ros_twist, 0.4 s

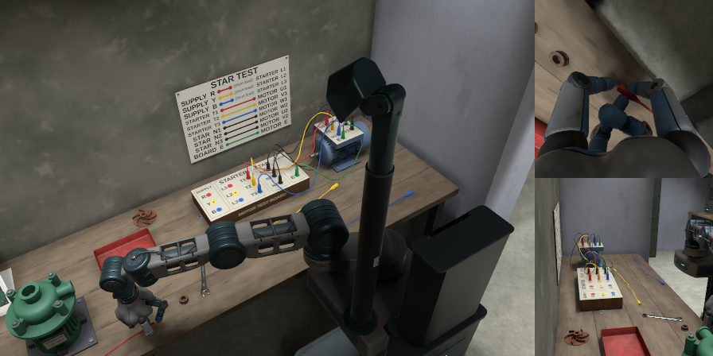R 297 654 812, 1 -8 -100, -3 100 -8, 0, tips 0 -34 158, 22 0 160, 0 -24 98, -2 0 149. Base. Camera -532 624 2006, 67 -33 -67, -49 -87 -7

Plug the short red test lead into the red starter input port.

twist: {linear: {x: 0.000, y: 0.000, z: 0.000}, angular: {x: 0.00, y: 0.00, z: 0.00}}
gripper: {position: 0.000}
thumb: {thumb_x: 0.000, thumb_y: 0.016, thumb_z: -0.001}
index: {index_x: 0.000, index_y: 0.000, index_z: 0.000}
middle: {middle_x: 0.000, middle_y: 0.000, middle_z: 0.000}
ring: {ring_x: -0.009, ring_y: 0.000, ring_z: 0.009}
cmd_vel: {linear: {x: 0.000, y: 0.000}, angular: {z: 0.000}}
